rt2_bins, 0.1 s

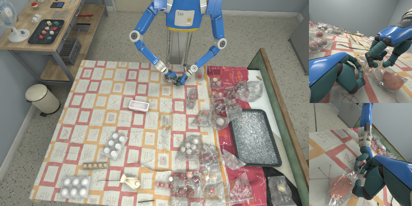R 476 -78 799, 0 0 -100, -1 100 0, 11, tips 18 29 106, 18 65 107, 6 44 75. L 484 -41 759, 1 -84 -55, -100 -1 0, 0, tips 17 -42 106, 21 -53 107, 6 -45 63. Base. Camera 1497 -142 2072, -51 -4 -86, -7 100 -1

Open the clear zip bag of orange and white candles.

0 128 128 128 128 128 128 226 128 128 128 128 128 128 128 128 128 128 128 128 128 128 128 255 128 128 128 128 128 128 128 128 128 128 128 128
